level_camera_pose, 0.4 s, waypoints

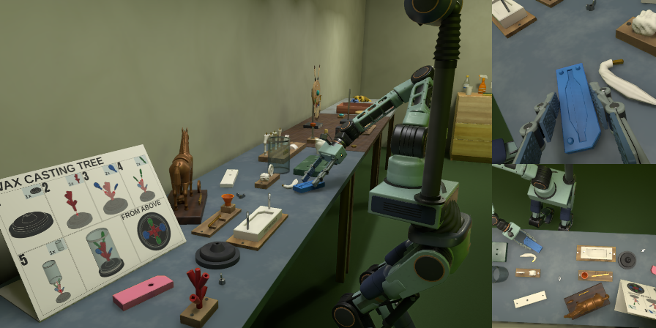R 260 511 1566, -64 62 -45, -58 0 82, 48. Base. Camera 554, 0 27 96, 100 1 0
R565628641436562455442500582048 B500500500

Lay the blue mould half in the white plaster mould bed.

R560614633438562451438500579042
